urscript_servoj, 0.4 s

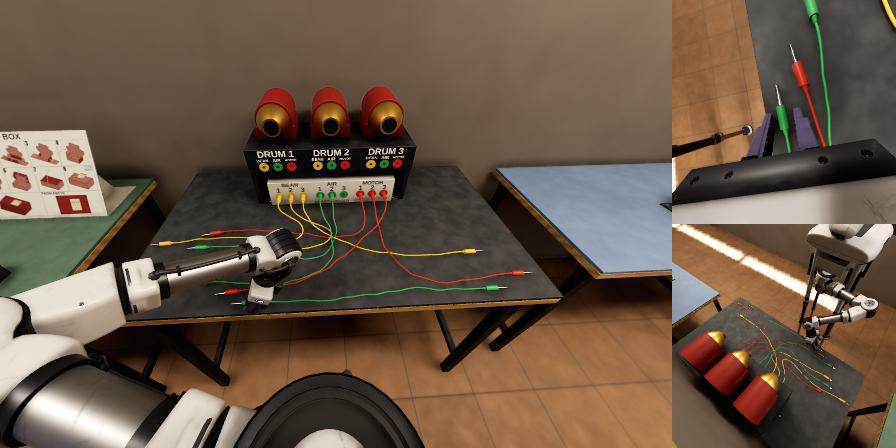R joints -78 102 106 134 -72 -95 -146, 571 195 816, -1 50 -87, 100 0 -2, 27. Torso joints 585. Base. Head -4 44. Camera 252 -5 1381, 72 -5 -69, -6 -100 0
servoj([-1.3553, 1.7859, 1.8484, 2.3321, -1.2552, -1.6642, -2.5556])
rq_move(192)
set_torso([0.585])
set_base([0.000, 0.000, 0.0000])
set_head([-0.0634, 0.7653])

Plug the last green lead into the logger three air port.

servoj([-1.3534, 1.7854, 1.8482, 2.3298, -1.2558, -1.6648, -2.5551])
rq_move(255)
set_base([0.000, 0.000, -0.0002])
